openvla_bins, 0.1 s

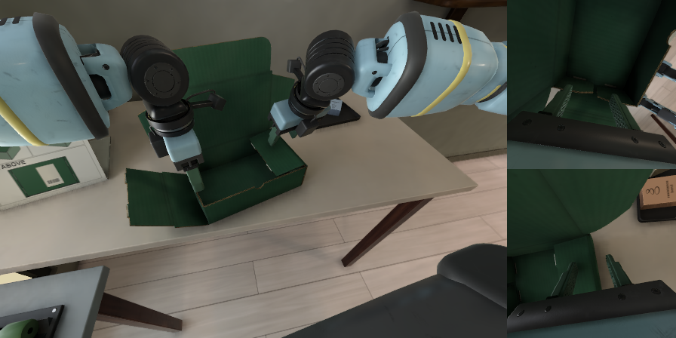R 73 -80 483, -18 34 92, 88 -35 31, 52. L -129 7 416, 0 66 76, 46 67 -58, 69. Base. Head -17 48. Camera 394, 0 -67 -74

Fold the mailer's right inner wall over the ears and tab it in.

128 135 136 134 126 130 121 128 128 128 128 128 128 162 128 128 128 128 128
